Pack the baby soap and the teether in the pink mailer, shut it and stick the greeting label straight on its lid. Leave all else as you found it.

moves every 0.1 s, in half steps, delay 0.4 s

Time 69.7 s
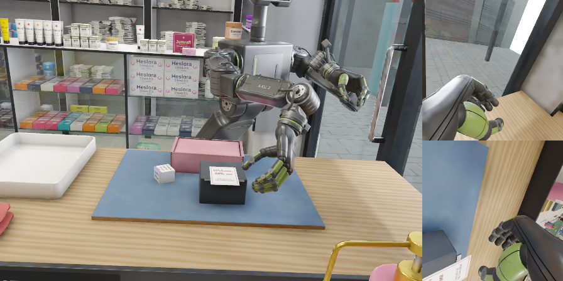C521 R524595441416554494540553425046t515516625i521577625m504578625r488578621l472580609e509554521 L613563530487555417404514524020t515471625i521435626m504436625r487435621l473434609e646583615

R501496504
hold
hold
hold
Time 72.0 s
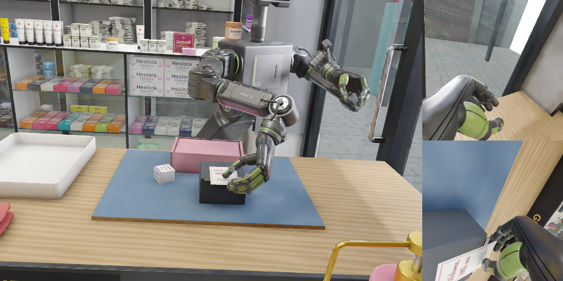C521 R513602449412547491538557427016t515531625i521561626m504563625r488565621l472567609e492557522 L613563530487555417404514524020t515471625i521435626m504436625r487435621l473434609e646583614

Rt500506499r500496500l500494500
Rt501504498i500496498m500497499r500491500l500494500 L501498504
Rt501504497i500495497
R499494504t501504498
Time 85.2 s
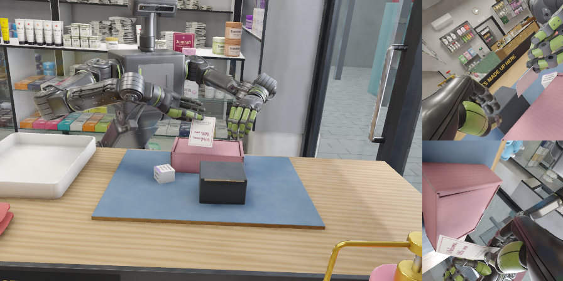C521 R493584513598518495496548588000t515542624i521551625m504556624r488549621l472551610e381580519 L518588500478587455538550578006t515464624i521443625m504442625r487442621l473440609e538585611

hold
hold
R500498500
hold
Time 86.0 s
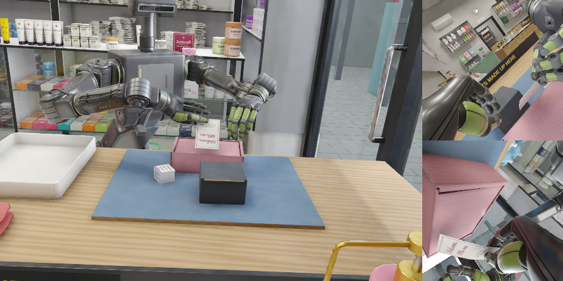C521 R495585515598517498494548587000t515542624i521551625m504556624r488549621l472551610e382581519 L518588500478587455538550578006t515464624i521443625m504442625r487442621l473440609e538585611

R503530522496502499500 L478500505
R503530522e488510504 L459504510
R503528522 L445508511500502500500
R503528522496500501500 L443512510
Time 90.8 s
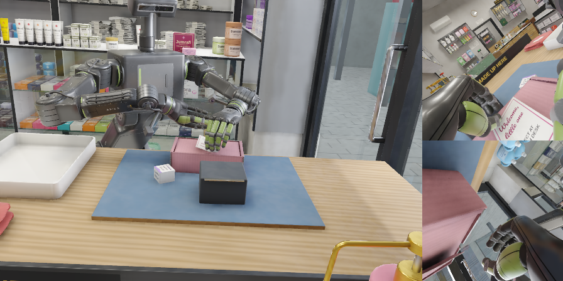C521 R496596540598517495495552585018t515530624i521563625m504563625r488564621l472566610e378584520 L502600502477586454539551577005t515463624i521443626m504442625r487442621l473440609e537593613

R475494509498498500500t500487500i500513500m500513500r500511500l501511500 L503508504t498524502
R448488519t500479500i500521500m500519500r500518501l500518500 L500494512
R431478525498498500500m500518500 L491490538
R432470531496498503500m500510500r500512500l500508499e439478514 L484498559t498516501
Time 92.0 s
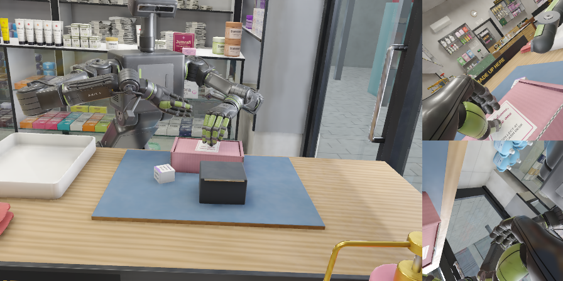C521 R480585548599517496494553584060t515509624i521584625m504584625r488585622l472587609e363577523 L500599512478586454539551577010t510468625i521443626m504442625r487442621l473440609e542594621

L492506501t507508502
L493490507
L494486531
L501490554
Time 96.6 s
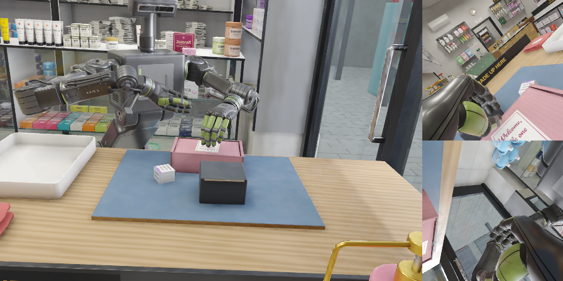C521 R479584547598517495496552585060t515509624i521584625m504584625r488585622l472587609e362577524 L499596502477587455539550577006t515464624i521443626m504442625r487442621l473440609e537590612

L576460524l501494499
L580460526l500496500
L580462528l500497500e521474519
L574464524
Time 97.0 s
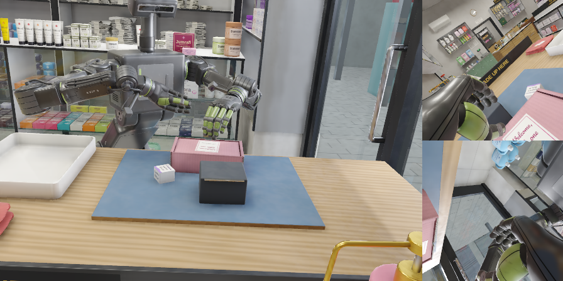C521 R479584547598517495496552585060t515509624i521584625m504584625r488585622l472587609e362577524 L504588504477587455539550577050t515486625i521420626m504421625r487420622l472419610e540586613

L559470520
L542478515
L521488509
hold
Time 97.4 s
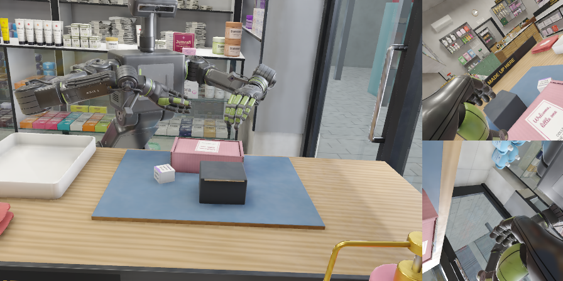C521 R479584547598517495495552585060t515509624i521584625m504584625r488585622l472587609e362577524 L519581508477587455539550577059t515490624i521416626m504416625r487416622l472413609e543582616

L498498502
hold
hold
hold
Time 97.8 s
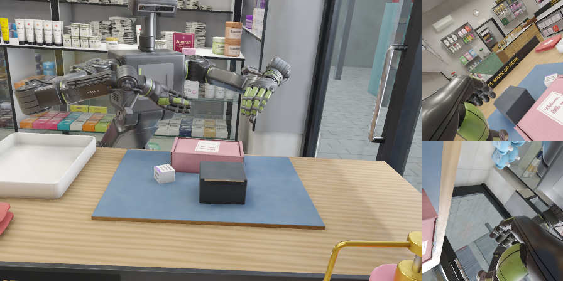C521 R479584547598517495495552585060t515509624i521584625m504584625r488585622l472587609e362577524 L529576512477587455539550577059t515491624i521416626m504416625r487416622l473413609e545579618

hold
hold
hold
hold
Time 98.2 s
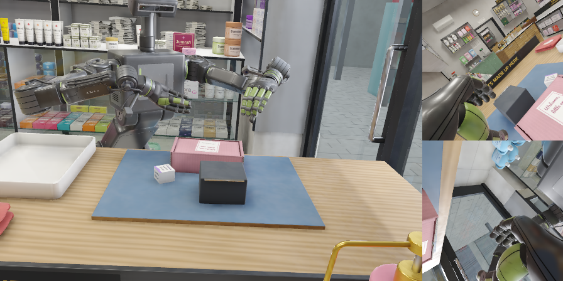C521 R479584547598517495496552585060t515509624i521584625m504584625r488585622l472587609e362577524 L529576511477587456539550578059t515491624i521416626m504416625r487416622l473413609e545579618

hold
hold
hold
hold
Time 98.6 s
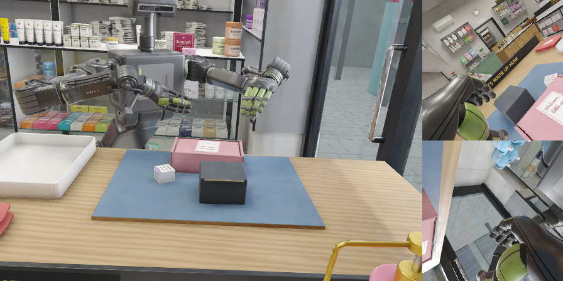C521 R479584547598517495496552585060t515509624i521584625m504584625r488585622l472587609e362577524 L529576511477587456539550578059t515491624i521416626m504416625r487416622l473413609e545579618

done
